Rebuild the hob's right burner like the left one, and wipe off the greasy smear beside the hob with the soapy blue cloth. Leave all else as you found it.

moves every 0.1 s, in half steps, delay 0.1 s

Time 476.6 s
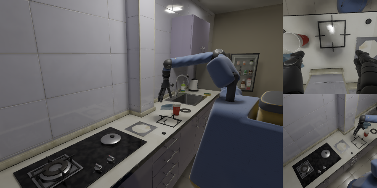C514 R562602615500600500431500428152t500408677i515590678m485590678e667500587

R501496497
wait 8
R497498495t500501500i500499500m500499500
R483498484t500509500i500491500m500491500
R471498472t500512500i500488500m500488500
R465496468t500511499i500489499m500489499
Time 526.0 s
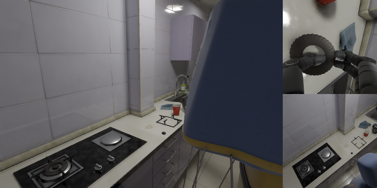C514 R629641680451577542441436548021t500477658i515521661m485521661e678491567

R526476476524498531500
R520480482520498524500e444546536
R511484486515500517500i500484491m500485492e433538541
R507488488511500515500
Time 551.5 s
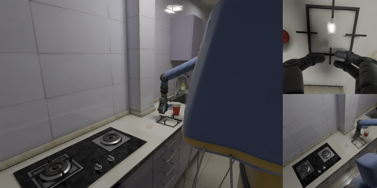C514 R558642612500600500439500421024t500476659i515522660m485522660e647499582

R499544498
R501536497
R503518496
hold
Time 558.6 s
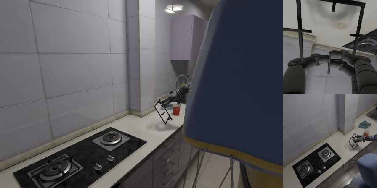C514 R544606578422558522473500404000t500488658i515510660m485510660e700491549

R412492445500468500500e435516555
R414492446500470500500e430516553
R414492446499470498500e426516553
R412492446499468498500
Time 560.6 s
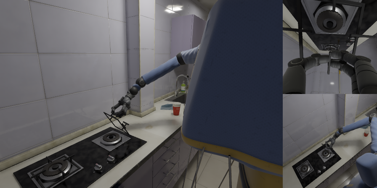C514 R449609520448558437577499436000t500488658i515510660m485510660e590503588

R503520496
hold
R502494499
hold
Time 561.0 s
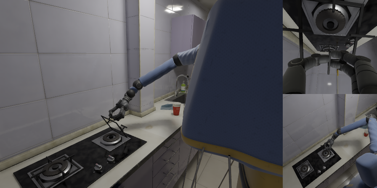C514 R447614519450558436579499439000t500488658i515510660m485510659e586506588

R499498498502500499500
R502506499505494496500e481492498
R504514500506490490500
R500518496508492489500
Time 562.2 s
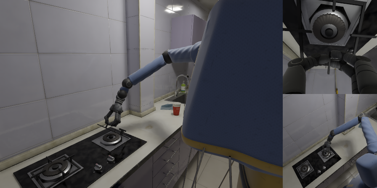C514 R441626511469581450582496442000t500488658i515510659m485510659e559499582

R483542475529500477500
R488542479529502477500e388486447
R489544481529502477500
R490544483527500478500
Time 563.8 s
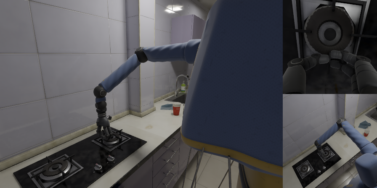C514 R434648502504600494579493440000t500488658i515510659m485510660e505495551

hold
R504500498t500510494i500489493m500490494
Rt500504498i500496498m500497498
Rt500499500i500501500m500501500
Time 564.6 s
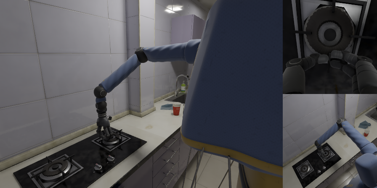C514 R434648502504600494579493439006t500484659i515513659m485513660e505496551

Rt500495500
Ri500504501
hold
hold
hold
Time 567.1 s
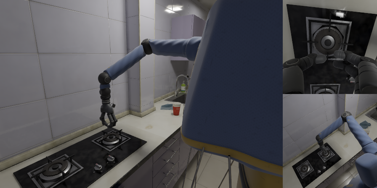C514 R440626510504600494579493440019t500478658i515519660m485520660e517480560

Rt500492508i500509507m500508507
Rt500473518i500530518m500530518
Rt500447519i500547519m500548519
Rt500442509i500553510m500553510
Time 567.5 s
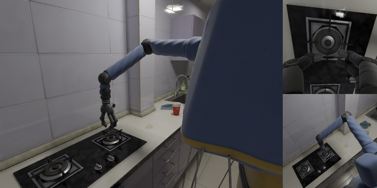C514 R440626510504600494579493440057t500460673i515540675m485540675e517480560

Rt500463500i500536501m500536501
Rt500481496i500520497m500519497
Ri500511498m500511498
Rt500495499
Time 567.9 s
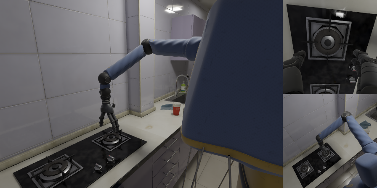C514 R440626510504600494579493440152t500411677i515585679m485585679e517480560

Rt500498499i500503499
hold
B500495500
B501486500
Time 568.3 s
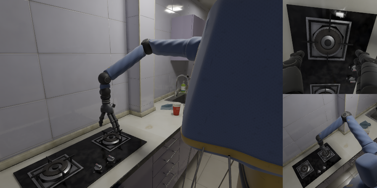C514 R440626510504600494579493440152t500408676i515590678m485591678e517480560

B501477500
B501469499
B502461498
B502457498
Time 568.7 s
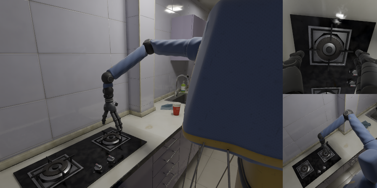C514 R445626520504600494579493439152t500408676i515590678m485591678e521480568

B502455499
B502455499
B502458498
B502463498
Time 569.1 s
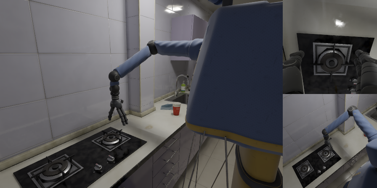C514 R454626539504600494579493439152t500408676i515590678m485591678e529480586

B502470499
B501478499
B500488499
hold
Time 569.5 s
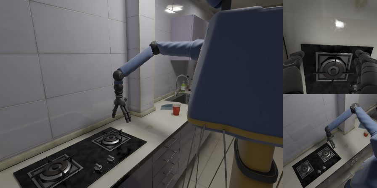C514 R459626550504600494579493439152t500408676i515590678m485591678e535480598

hold
hold
hold
hold
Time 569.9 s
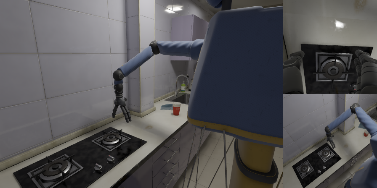C514 R458626550504600494579493439152t500408676i515590678m485591678e535480599

hold
hold
hold
hold
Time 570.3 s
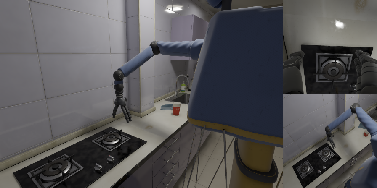C514 R459626550504600494579493439152t500408676i515590678m485591678e536480599

R523498516500504500500t500509500i500491500m500491499
R548498537500510500500t500513500i500488500m500488499
R569498556500514500500t500512500i500489500m500490499
R578498562502516499500t500509500i500489500m500489500e576498548
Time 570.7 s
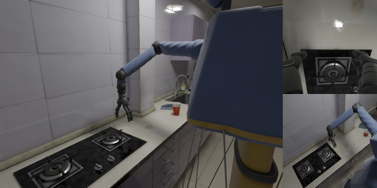C514 R465626555504600494576493435139t500419677i515580678m485580678e541480603

R582498565502516499500t500507500i500489500m500488500e582504547
R584498564502516499500t500506500i500489500m500488500e598528553
R585500566502518499500t500506500i500489500m500488500e610534554
R584500569502518499500t500507500i500489500m500488500e603516544
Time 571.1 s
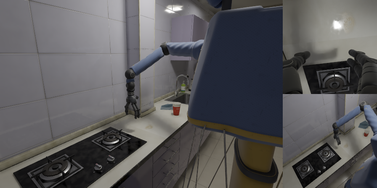C514 R483626570503600494567494426116t500428677i515566678m485566678e560482614

R582498570502516499500t500507500i500490500m500495500e593506533
R577496569502516499500t500508500i500496500m500495500e600508532
R576498572502518499500t500509500i500497500m500496500e610530532
R575498577502518499500t500502500i500499500m500499500e608530526
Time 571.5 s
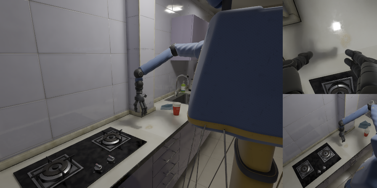C514 R500626586502600495557495418097t500437677i515557678m485557678e583484623

R574500580502518499500t500504500i500492500m500494500e594516517
R569498580502518499500t500501500i500499500m500499500
R569500580502518499500t500504500
R567496581502518499500t500509500i500495500m500494500
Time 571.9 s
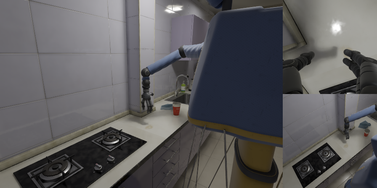C514 R516627604501600495545495411090t500441677i515553678m485554678e605488627

R569498580502516499500t500502500i500501500m500501500
R569498580502516499500e582524501
R569498580502518499500t500498500m500503500e580520500
R571498579504518498500
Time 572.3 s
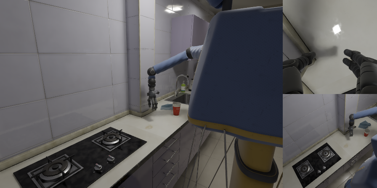C514 R529627620501600495535495407086t500445677i515553678m485553678e624491628

R569496580504518500500
R569496580503518501500
R569496580502518499500
R569498580502516499500e546502494
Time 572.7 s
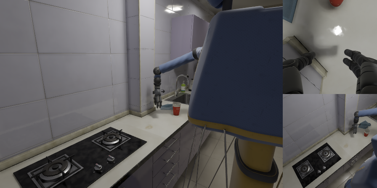C514 R546627640500600497520497402087t500444677i515554678m485554678e640493626

R567498581502516499500e538500491
R568496583504518500500e538502491
R566498582504518498500
R564498583502518499500
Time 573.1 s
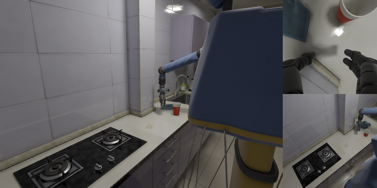C514 R561627659500600498508498400087t500444677i515554678m485554678e651494624

R561498586503518501500
R560496589504518500500
R554496590504516498500
R550496591502516499500
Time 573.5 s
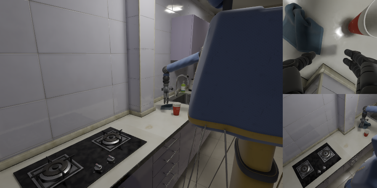C514 R572627676500600498496498400087t500444677i515554678m485554678e655495623

R550498591502518499500e468500507
R552498590504518498500e461500507
R548494586504516500500e461504507
R546494578504514500500e459508511
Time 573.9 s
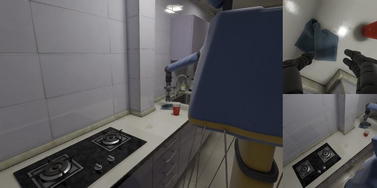C514 R584628699500600498481498402087t500444677i515554678m485554678e651495624

R538496562504512498500
R528496544502508499500
R513496523503504501500
hold
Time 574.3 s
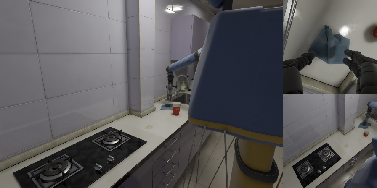C514 R592628712500600499474499403087t500444677i515554678m485554678e645496626

hold
hold
hold
hold
R501496497
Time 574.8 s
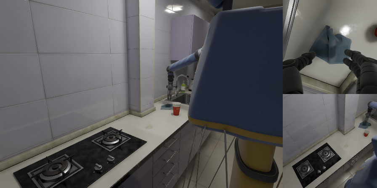C514 R592628712499600500474500403087t500444677i515554678m485554678e646496625

hold
hold
R499520494t500504500i500496500m500496500
R496546491t500505500m500495500
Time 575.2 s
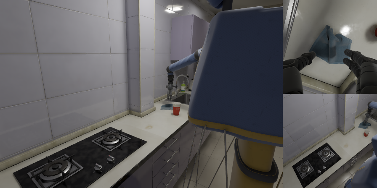C514 R592628712499600500474500403087t500444677i515554678m485554678e646496625

R493564490t500505500i500495500m500495500
R494570492t500505500i500495500m500495500
R496562491t500505500i500495500m500495500
R499550494t500505500i500495500m500495500
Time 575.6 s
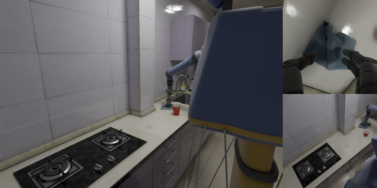C514 R590643711500600500474500403075t500451677i515548678m485548678e640501626

R499542494t500505500i500495500m500495500
R500534496t500505500i500495500m500495500
R503518496t500505500i500495500m500495500
Rt500505500i500495500m500495500
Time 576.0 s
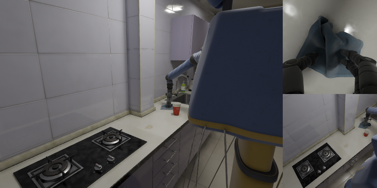C514 R590652711500600500474500403063t500457677i515543678m485542678e635506626

Rt500505500i500495500m500495500
Rt500505500i500494500m500495500
R501496497t500506500i500494500m500495500
Rt500506500i500494500m500495500
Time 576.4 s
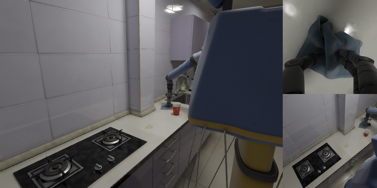C514 R590653711499600500474500403051t500463677i515537678m485536678e635507626

Rt500506500i500494500m500495500
Rt500506500i500494500m500495500
Rt500506500i500494500m500495500
Rt500506500i500494500m500495500
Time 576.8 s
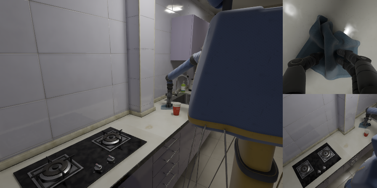C514 R590653711499600500474500403037t500470677i515530678m485530678e635507626

Rt500506500i500494500m500495500
Rt500506500i500494500m500495500
Rt500506500i500494500m500495500
Rt500506500i500494500m500495500
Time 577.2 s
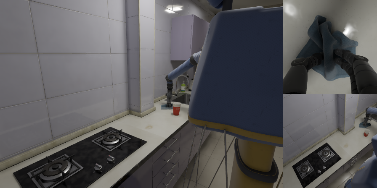C514 R590653711499600500474500403023t500478677i515523678m485524678e635507626

Rt500506500i500494500m500495500
Rt500506500i500494500m500495500
Rt500506500i500494500m500495500
Rt500506500i500494500m500495500
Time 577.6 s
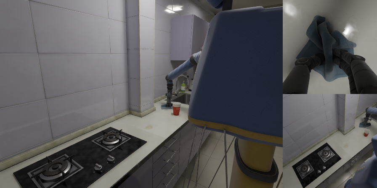C514 R590653711499600500474500403010t500485677i515516679m485519678e635507626

Rt500506500i500494500m500494500
Rt500506499i500493499m500494499
Rt500507499i500493499m500494500
Rt500502499i500495499m500494500
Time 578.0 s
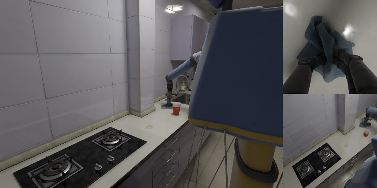C514 R590653711499600500474500403000t500490678i515512679m485513678e635507626

Ri500497499m500494500
Rm500492499
Rm500492499
Rt500509496i500492497m500493497
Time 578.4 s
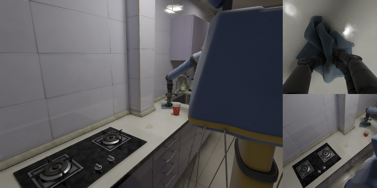C514 R590653711499600500474500403000t500488678i515512680m485510680e635507626

Rt500520491i500484494m500486493
R500492496t500529484i500477489m500479488
R499472494t500530483i500476488m500477488e488494503
R499448494i500477488m500477488e499480503
R500426491
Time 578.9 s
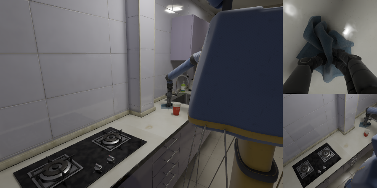C514 R590651711500600500474500403000t500490677i515509679m485509679e636505626

R499414485
R493406477
R489408468
R484416457
